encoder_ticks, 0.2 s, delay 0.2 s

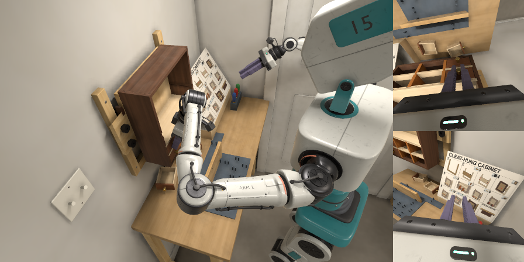R joints 87 82 -84 105 112 -38 -27, 567 -305 309, 66 54 -53, 63 -77 0, 24. L joints 105 48 -87 104 80 -94 -108, 541 252 320, 40 12 -91, -30 95 0, 15. Torso joints 396. Base. Camera 13 678 1040, 49 -51 -70, -79 -60 -11
3032,2977,1092,3245,3327,1620,1746,24,3245,2593,1054,3231,2956,981,820,15,396,0,0,2048

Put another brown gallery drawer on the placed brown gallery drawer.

3032,2976,1091,3244,3326,1620,1746,24,3244,2592,1054,3228,2955,982,817,32,396,0,0,2048
